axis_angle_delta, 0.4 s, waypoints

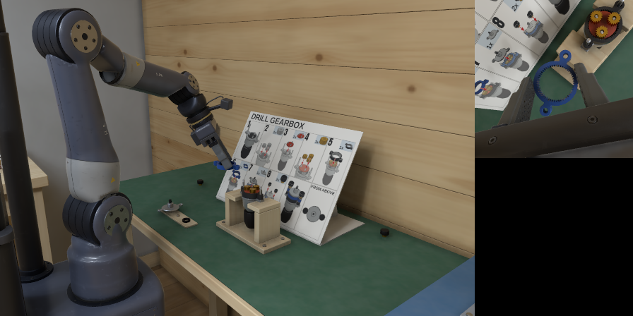R 423 34 178, 40 -28 -87, -58 -81 -1, 51. Base. Camera -193 -830 492, 58 77 -28, 80 -60 -1

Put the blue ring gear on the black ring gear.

position: 0.4 -8.7 1.0; rotation: -0.02 0.01 -1.00 15.9; gripper: 4.1
base: 0.0 0.0 0.0
